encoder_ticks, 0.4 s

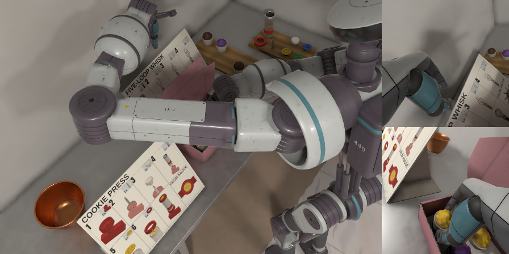R joints 55 11 -80 102 48 -58 20, 397 307 862, -22 10 -97, 36 93 1, 28, tips 22 24 153, 22 90 154, 9 54 88. L joints 112 64 -104 106 72 -55 39, 716 324 1162, -1 0 -100, -99 16 1, 14, tips 22 -33 153, 23 -82 154, 9 -54 93. Torso joints 557. Base. Camera -413 601 2159, 56 -18 -81, -44 -89 -10
2669,2171,1132,3210,2595,1390,2277,28,22,24,153,22,90,154,9,54,88,3327,2776,860,3252,2873,1417,2495,14,22,-33,153,23,-82,154,9,-54,93,557,0,0,2048

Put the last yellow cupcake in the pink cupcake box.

2663,2172,1120,3193,2589,1412,2271,25,22,26,153,22,88,154,9,54,87,3326,2776,860,3252,2873,1417,2495,15,22,-33,153,23,-82,154,9,-54,93,557,0,0,2048
